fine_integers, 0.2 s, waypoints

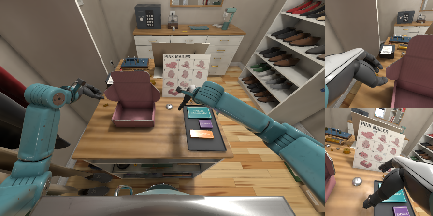R 519 -110 151, 21 35 -91, 91 -42 5, 96, tips 15 -12 123, 22 104 125, 4 106 126. L 528 313 177, 38 -46 -81, -78 -62 -1, 26, tips 16 -27 125, 21 -68 126, 4 -67 125. Base. Head 0 50. Camera 127 0 553, 64 0 -77, 0 -100 0
51861,-10965,15074,-24361,-15790,-5551,9600,1487,-1187,12278,2154,10446,12467,420,10629,12557,52819,31339,17733,24828,-12060,8215,2596,1557,-2650,12472,2070,-6761,12562,393,-6731,12528,0,0,0,-9,8721

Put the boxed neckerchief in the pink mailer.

52304,-12841,14036,-24282,-16712,-4823,9600,1489,-1237,12360,2154,10602,12448,428,10593,12566,52819,31348,17773,24833,-12063,8219,2640,1574,-2712,12471,2073,-6753,12563,369,-6788,12535,-10,0,0,-25,8715
